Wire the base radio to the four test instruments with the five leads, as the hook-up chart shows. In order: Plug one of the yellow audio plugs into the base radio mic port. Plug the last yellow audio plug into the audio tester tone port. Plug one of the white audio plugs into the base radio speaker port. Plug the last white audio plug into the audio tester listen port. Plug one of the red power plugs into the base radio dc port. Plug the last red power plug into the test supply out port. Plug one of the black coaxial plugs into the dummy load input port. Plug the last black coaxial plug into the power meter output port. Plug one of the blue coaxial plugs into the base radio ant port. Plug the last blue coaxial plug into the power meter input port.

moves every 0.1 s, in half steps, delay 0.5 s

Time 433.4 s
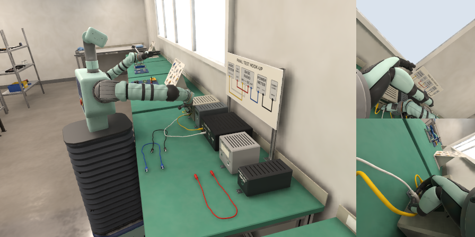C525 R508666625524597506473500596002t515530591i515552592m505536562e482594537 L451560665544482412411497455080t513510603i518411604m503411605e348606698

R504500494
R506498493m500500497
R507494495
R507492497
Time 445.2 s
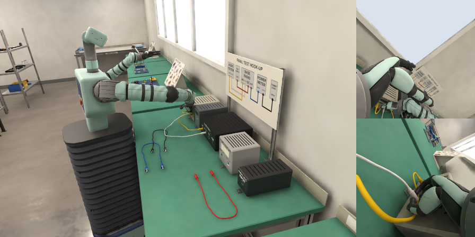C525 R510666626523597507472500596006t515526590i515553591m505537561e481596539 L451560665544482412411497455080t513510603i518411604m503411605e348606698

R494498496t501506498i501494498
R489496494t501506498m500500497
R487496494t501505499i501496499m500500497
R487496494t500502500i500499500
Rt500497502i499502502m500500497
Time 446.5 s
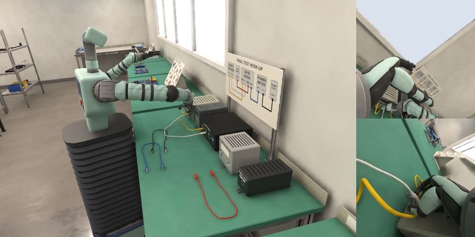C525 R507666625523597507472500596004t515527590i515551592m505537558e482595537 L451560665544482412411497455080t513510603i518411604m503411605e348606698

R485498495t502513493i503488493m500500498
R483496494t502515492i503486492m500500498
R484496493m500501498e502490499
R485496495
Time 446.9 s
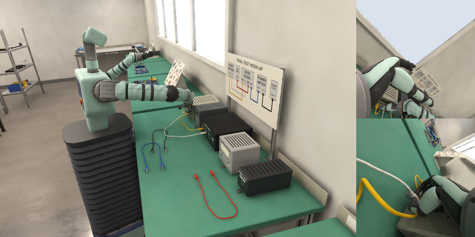C525 R507666625523597507473500596001t515529590i515549591m505537556e482595537 L451560665544482412411497455080t513510603i518411604m503411605e348606698

R481498495
R473500491
R465502488
R461502489
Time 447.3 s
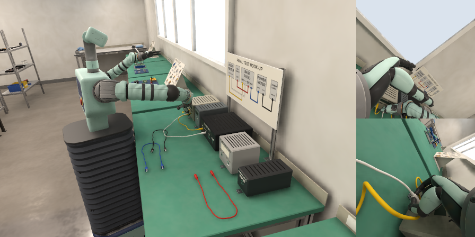C525 R504666624523597507473499596001t515529590i515549591m505537554e482593536 L451560665544482412411497455080t513510603i518411604m503411605e348606698

R461500489
R461500488
R461500488e500472506
R461500489e499472509
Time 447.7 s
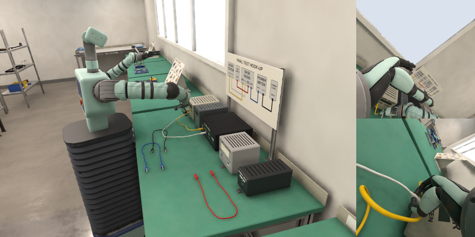C525 R499666623523597507472500596001t515530590i515549591m505538553e483589535 L451560665544482412411497455080t513510603i518411604m503411605e348606698

R460500490
R459500488
R461500488
R466498490
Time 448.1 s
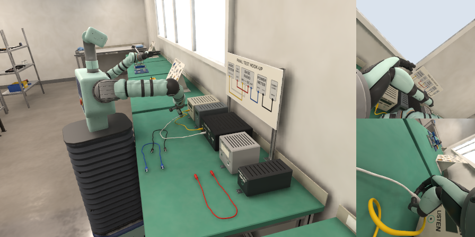C525 R491667621523597507473499596000t514530590i515549591m505538553e483584536 L451560665544482412411497455080t513510603i518411604m503411605e348606698

R475498491
R484500493
R492498497
hold
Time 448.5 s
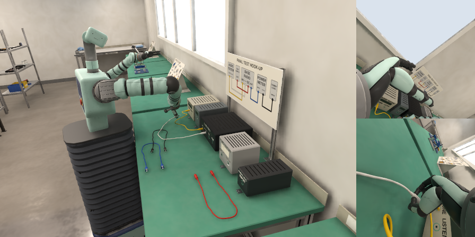C525 R483668620523597507472500596000t514530590i515549591m505538553e484584534 L451560665544482412410497455080t513510603i518411604m503411605e348606698

hold
R506476500500502500500
R513454501500506500500
R523450504499508503500
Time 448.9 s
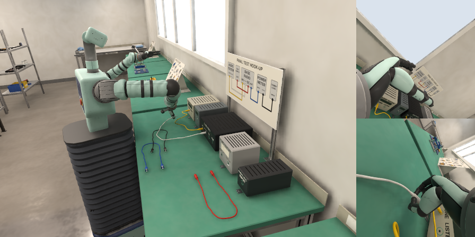C525 R479668619523597507472500596000t514530590i515549591m505538553e484586532 L451560665544482412411497455080t513510603i518411604m503411605e348606698

R533456506499508503500
R542472509499508503500
R551490510499508503500
R556496510499508503500
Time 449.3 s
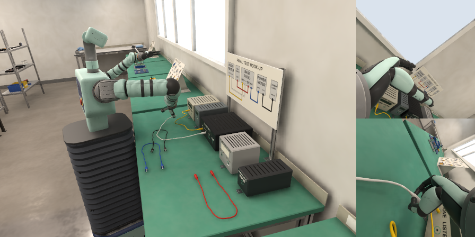C525 R481663619523597506474500597000t514530590i515549591m505538553e484582532 L451560665544482412411497455080t513510603i518411604m503411605e348606698

R554498511501508502500
R549506511501508502500
R543518506498508501500
R527528502500506500500
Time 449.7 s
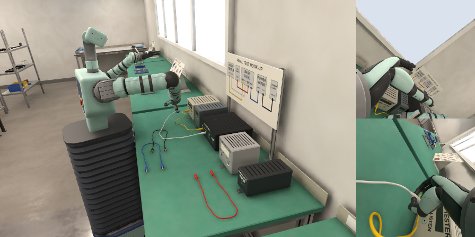C525 R490658621521598504480500598000t514530590i515549591m505538553e484576535 L451560665544482412411497455080t513510603i518411604m503411605e348606698

R510532498500504500500
R501522497
R499510498502502499500
hold
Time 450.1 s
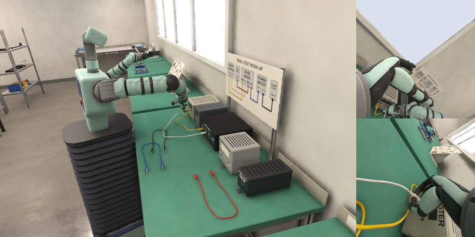C525 R501660624519598502486501599000t514530590i515549591m505538553e483583537 L451560665544482412411497455080t513510603i518411604m503411605e348606698

hold
hold
R501498497
R506498498
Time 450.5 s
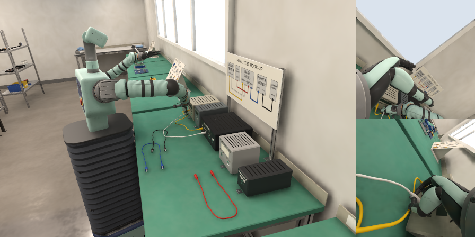C525 R503666624519598502488501599000t514530590i515549591m505538553e483587538 L451560665544482412411497455080t513510603i518411604m503411605e348606698

hold
R504496499
R504496499
R503498497
R504496499
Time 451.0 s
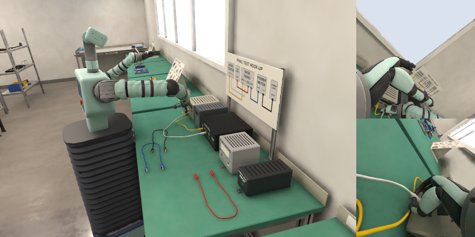C525 R503666624519598502488500599000t514530590i515549591m505538553e483588538 L451560665544482412411497455080t513510603i518411604m503411605e348606698

R504496499
R506496498
R506496500
hold
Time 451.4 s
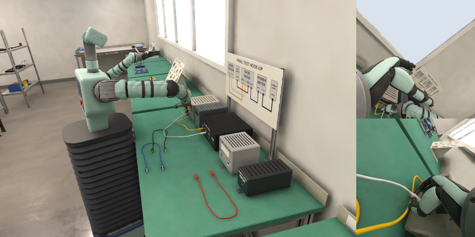C525 R505666624519598502488500599000t514530590i515549591m505538553e483589538 L451560665544482412411497455080t513510603i518411604m503411605e348606698

R506496498
hold
hold
hold
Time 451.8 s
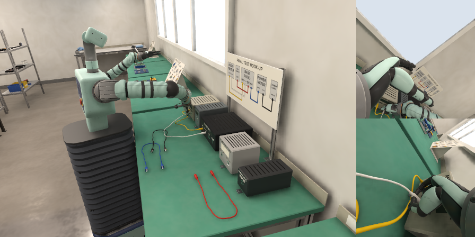C525 R505666624519598502488500599000t515530590i515549591m505538553e482590538 L450560665544482412411497455080t513510603i518411604m503411605e348606698

hold
R507498497t500516490i503485490
R509498496t501517489i504484489
R510496494i504483489
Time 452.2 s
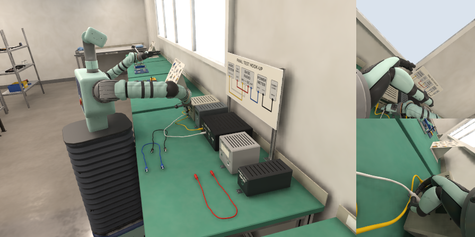C525 R505666625519598502488500599000t516530590i515548591m505538553e482590539 L451560665544482412411497455080t513510603i518411604m503411605e348606698

R512494493
R514492497t500517490
R513492499
R513496501
R515498500
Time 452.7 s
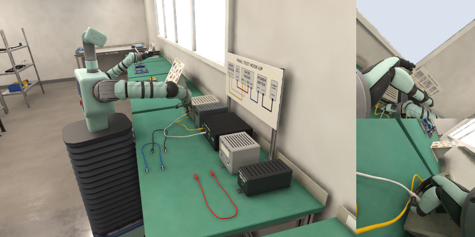C525 R505666625519598502488500599000t516530590i516548591m505538553e482590538 L450560665544482412411497455080t513510603i518411604m503411605e348606698

R516498496
R517498493
R517496493
R513492495
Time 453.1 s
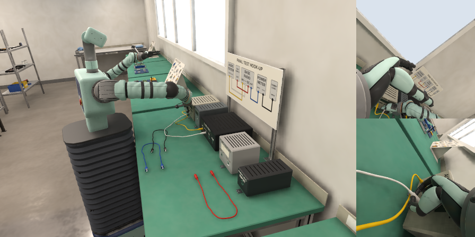C525 R506666625519598502488500599000t518531590i515548591m505538553e482591539 L450560665544482412411497455080t513510603i518411604m503411605e348606698

R511490496
R511492500
R510494503t494516489i504482487
R509498501
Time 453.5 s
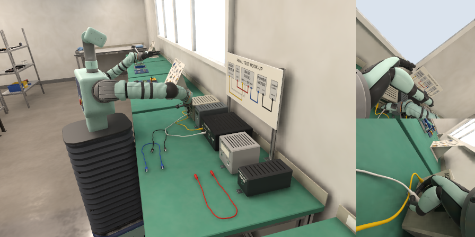C525 R508666625519598502488501599000t520531590i515548592m505538553e482592539 L450560665544482412411497455080t513510603i518411604m503411605e348606698

R510500498
R512500497
R512498497
R510496498
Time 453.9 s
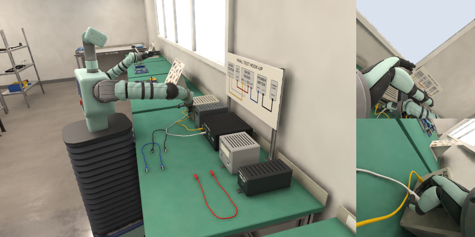C525 R509666625519598502488500599000t521532590i515549592m505538553e482592539 L451560665544482412411497455080t513510603i518411604m503411605e348606698

hold
hold
hold
Rt496516489i504483487
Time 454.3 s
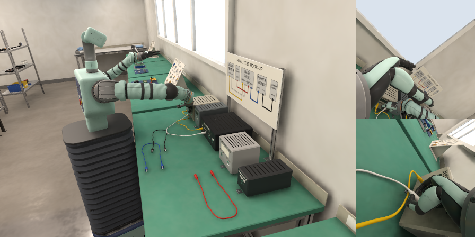C525 R509666625519598502488500599000t522532590i515549592m505537553e482593540 L450560665544482412411497455080t513510603i518411604m503411605e348606698

hold
hold
hold
hold
hold
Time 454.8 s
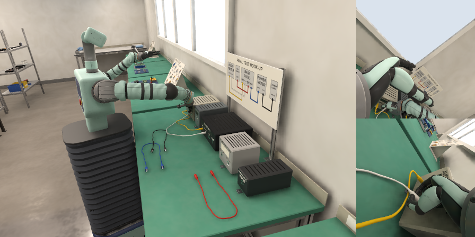C525 R509666625520598502488500599000t522532590i515549592m505537553e482593540 L450560665544482412411497455080t513510603i518411604m503411605e348606698

R503496497
R497496497e501490504
R494496496
R492496497
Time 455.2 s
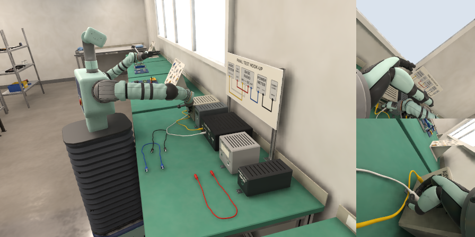C525 R509666625520598502488500599000t523532589i515549592m505537553e482593540 L450560665544482412411497455080t513510603i518411604m503411605e348606698

R492496497
R491496495
hold
hold
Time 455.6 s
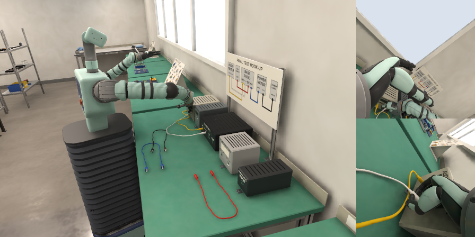C525 R509666625519598502488500599000t522532589i515549592m505537553e482591540 L451560665544482412411497455080t513510603i518411604m503411605e348606698

hold
R483496494500498500500
R465498492500496500500
R445500502500494496500
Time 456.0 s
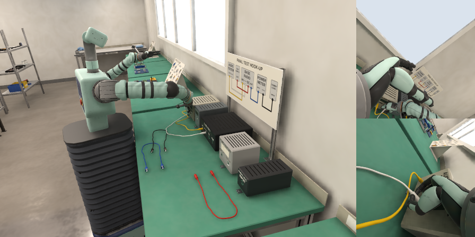C525 R508666625519598502489500599000t520532589i515549592m505538553e482590539 L451560665544482412411497455080t513510603i518411604m503411605e348606698

R429502515502494493500
R421506534502492493500
R422514548502490495500e480494559
R437524542501492497500
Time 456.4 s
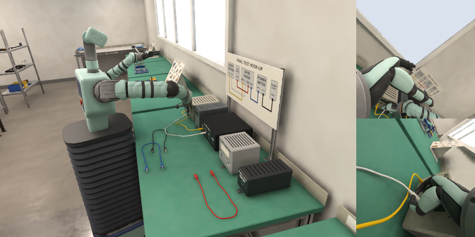C525 R504666624519598502487500599000t519531590i515549592m505538553e483588538 L451560665544482412411497455080t513510603i518411604m503411605e348606698

R457530528500494500500
R477528513500496500500
R492522501t500514492i503486491
R497512497502498499500t500505498i501495498
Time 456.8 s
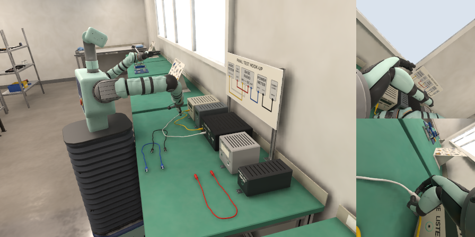C525 R489668632524597505481500598000t518531590i515548592m505538553e480583548 L451560665544482412411497455080t513510603i518411604m503411605e348606698

Rt501500500i500500501
Rt501499500i500501500
Rt501498500i500501500
R499500496t501498500i500502499
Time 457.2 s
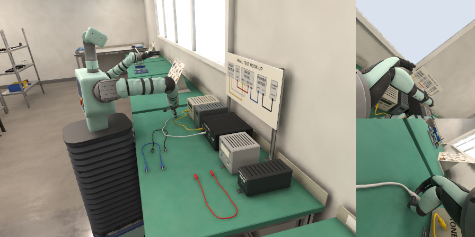C525 R483675636524597505478500598000t517531590i515548591m505538553e478588553 L451560665544482412411497455080t513510603i518411604m503411605e348606698

Rt500494501i499505499m500500501
Rt498490500i499510499m500499505
Rt497491500i499510499m500499506
Rt496492500i499505500m500499506
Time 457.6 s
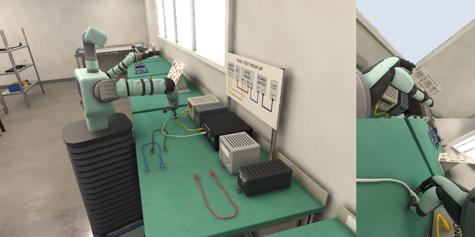C525 R483675636524597506477500597002t517529590i515550592m505538553e478589553 L451560665544482412411497455080t513510603i518411604m503411605e348606698

Rt498498500m500500505
Rt499501500i500498501
hold
Rm500500501
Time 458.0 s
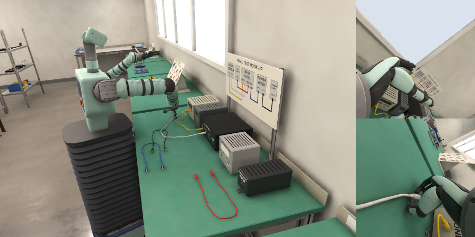C525 R483676636524597506477500597014t516521590i514559591m505537557e478589553 L451560665544482412411497455080t513510603i518411604m503411605e348606698

R499492496
R499472496
R498448494
R498424490504500500500
R496414489507500502500
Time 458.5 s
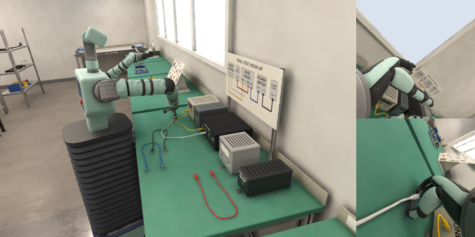C525 R483675636524597506477500597016t514519590i514559591m505536562e478589553 L451560665544482412411497455080t513510603i518411604m503411605e348606698

R497428486511500500500
R497446488513500501500
R499468492
R498486494503500501500
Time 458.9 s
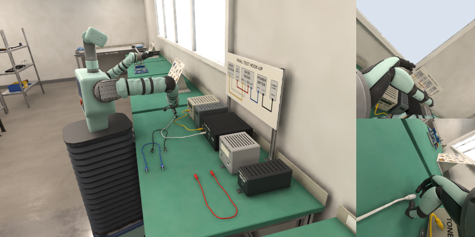C525 R483668636524597506477499597015t514520590i514559592m505536562e480582549 L451560665544482412410497455080t513510603i518411604m503411605e348606698

hold
hold
hold
hold
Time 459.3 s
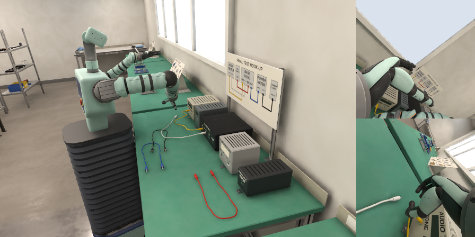C525 R483654634524596514477491597015t514520590i514559592m505536562e482576542 L451560665544482412411497455080t513510603i518411604m503411605e348606698

hold
hold
R497504499500490500500
R499510498497482499500e490480530
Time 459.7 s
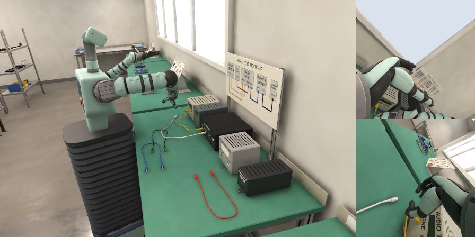C525 R483653634524596514477491597015t514520590i514559592m505536562e482576542 L451560665544482412411497455080t513510603i518411604m503411605e348606698

R500512500494476496500
R499516503492470497500
R496518501493466498500
R497520499493464498500
R497520499495464498500
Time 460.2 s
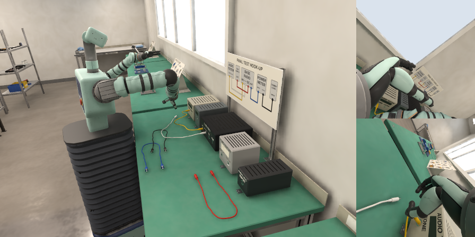C525 R483655634523596515471492595015t514520590i514559592m505536562e481574545 L451560665544482412411497455080t513510603i518411604m503411605e348606698

R497520499497466499500
R498520501498466501500
R498518501500464500500
R500518500499464498500
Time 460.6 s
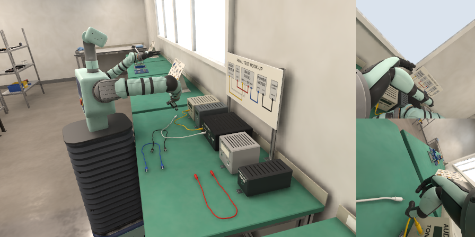C525 R483659635521597515448498586015t514520590i514558592m505536562e481587544 L451560665544483412411497455080t513510603i518411604m503411605e348606698

R499520498499466498500
R499520498500468500500
R499520498500470500500
R497524499500478500500
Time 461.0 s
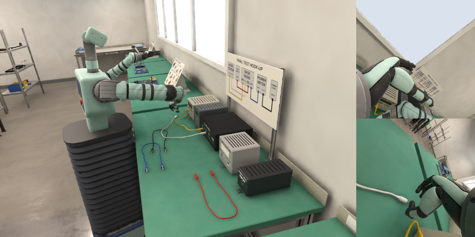C525 R482664636516597518427499568015t514520590i514559592m505536562e478599546 L451560665544482412411497455080t513510603i518411604m503411605e348606698

R497528499499490498500
R497528497499496498500
R499522496
R500510496
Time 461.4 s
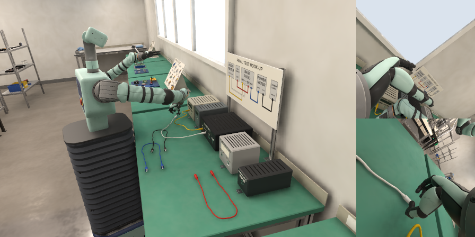C525 R483669636511597522412499548015t514520590i514559592m505536562e473605554 L451560665544482412411497455080t513510603i518411604m503411605e348606698

R499502496
Ri500501501
Rt500502500i500498501
Rt500504500i500496501
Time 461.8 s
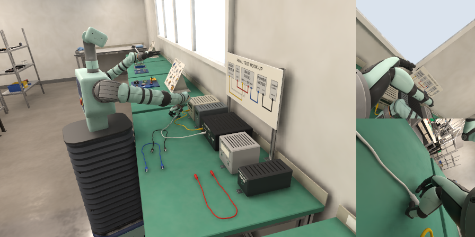C525 R482676637510597522410499543015t514520590i514558591m505536562e469609558 L451560665544482412411497455080t513510603i518411604m503411605e348606698

hold
Rt500504500i500496501
Ri500496501
Ri500496501
Rt500502500i500496501
